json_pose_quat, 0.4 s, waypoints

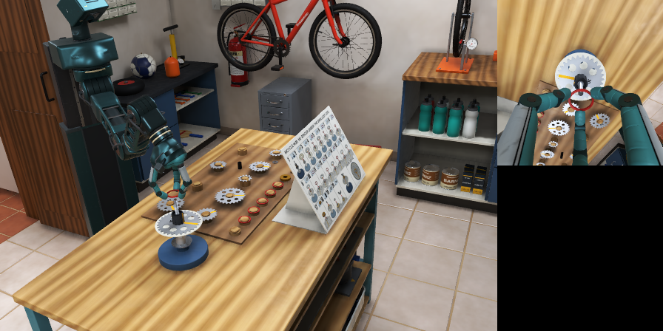R 676 -2 221, 0 0 -100, -93 -37 0, 36, tips 0 -25 152, 24 14 152, -23 13 152. Base. Camera 1751 -420 849, -76 47 -45, 56 83 -7
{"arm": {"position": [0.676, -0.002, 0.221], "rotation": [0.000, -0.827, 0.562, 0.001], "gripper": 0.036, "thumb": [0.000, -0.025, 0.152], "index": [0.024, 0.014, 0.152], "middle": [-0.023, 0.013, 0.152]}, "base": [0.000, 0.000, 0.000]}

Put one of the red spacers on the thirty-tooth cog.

{"arm": {"position": [0.677, -0.001, 0.193], "rotation": [0.001, -0.834, 0.551, -0.001], "gripper": 0.023, "thumb": [0.000, -0.022, 0.151], "index": [0.019, 0.011, 0.151], "middle": [-0.018, 0.011, 0.151]}, "base": [0.000, 0.000, 0.001]}
